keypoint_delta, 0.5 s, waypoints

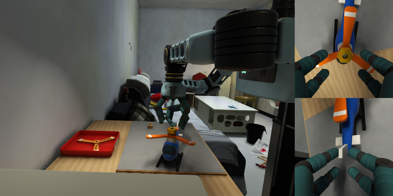R 144 261 769, 6 79 -62, -91 30 29, 13, tips 19 -15 131, 19 15 131, -19 15 131, -19 -15 131. L 91 186 615, 0 100 0, 98 0 -22, 51, tips 19 34 131, 19 -34 131, -19 -34 131, -19 33 131. Base. Camera 1114, 1 18 98, 100 -3 0

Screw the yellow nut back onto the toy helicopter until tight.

R501486500531489489465511511t500481500i500518500m500518500r500482500 L520460470504500499496500501t500500500i500500500m500500500r500501500 B500500500
